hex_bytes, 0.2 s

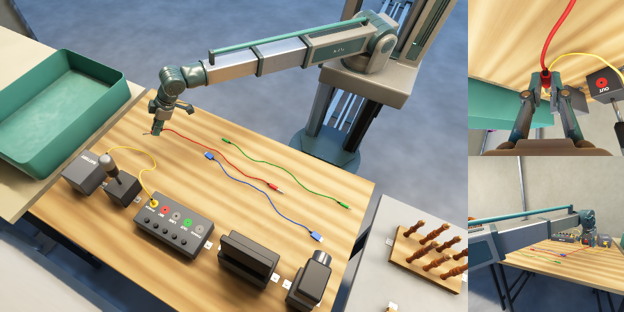R -289 852 701, -41 91 -11, 26 0 -97, 13. Base. Camera 954, -1 83 56, 100 1 0

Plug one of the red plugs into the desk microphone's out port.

77A8F887F73B805646FFF800800800
